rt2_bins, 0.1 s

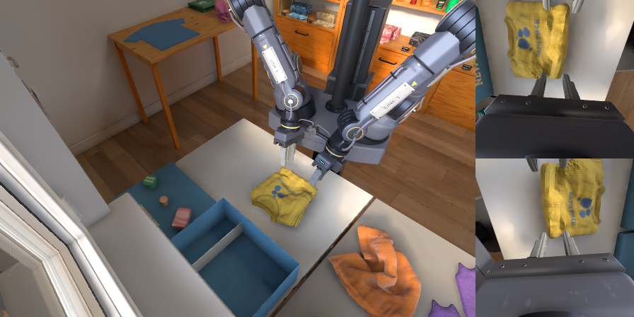R 338 -44 85, 29 11 -95, 94 -22 26, 33. L 367 76 85, 21 -23 -95, -94 22 -26, 33. Base. Camera 977 216 814, -55 -41 -72, -54 84 -6

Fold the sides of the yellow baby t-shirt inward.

0 128 128 129 128 129 127 179 128 128 128 127 130 129 179 128 128 128
